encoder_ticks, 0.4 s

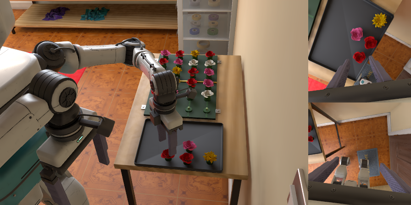R joints 118 19 -87 99 -62 97 -98, 371 -33 300, 0 0 -100, 0 -100 0, 128. L joints 47 60 -45 116 75 -105 99, 396 309 78, -1 1 -100, 80 -60 -1, 60. Torso joints 307. Base. Camera 730 -325 889, -38 65 -66, 89 44 -7
3389,2267,1055,3176,1344,3153,937,128,2585,2734,1538,3368,2899,856,3171,60,307,0,0,2048

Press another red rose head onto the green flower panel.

3389,2267,1056,3176,1344,3153,937,128,2572,2736,1536,3368,2891,871,3167,60,307,0,0,2048
